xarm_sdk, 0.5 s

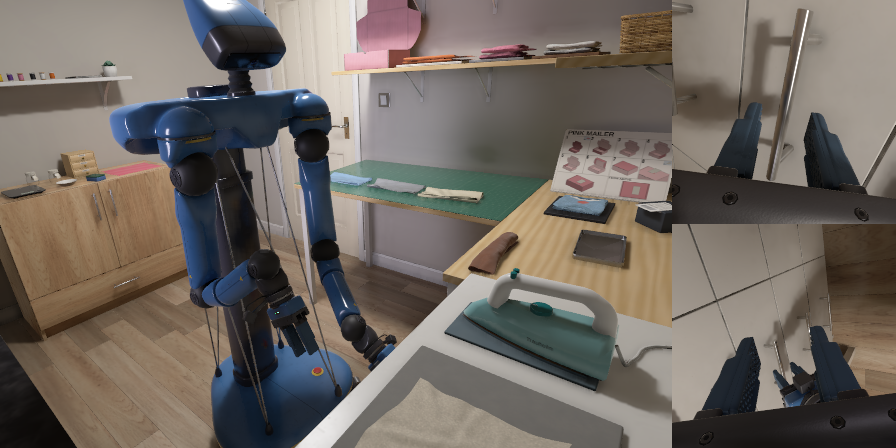R 425 -206 769, 53 0 -85, -85 0 -53, 45. L 589 7 575, 85 0 -53, 53 0 85, 39. Base. Camera 1012 -723 1380, -63 69 -36, 76 65 -6
right.set_servo_cartesian([425.5, -206.3, 769.4, -148.1, -0.1, -90.1])
right.set_gripper_position(407)
left.set_servo_cartesian([588.7, 7.4, 575.0, 121.8, 0.0, 90.3])
left.set_gripper_position(351)
base.move(0.0, 0.0, 0.0)

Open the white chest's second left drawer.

left.set_servo_cartesian([618.8, 7.3, 556.1, 121.9, 0.0, 90.2])
left.set_gripper_position(288)
base.move(0.1, 0.1, 0.0)
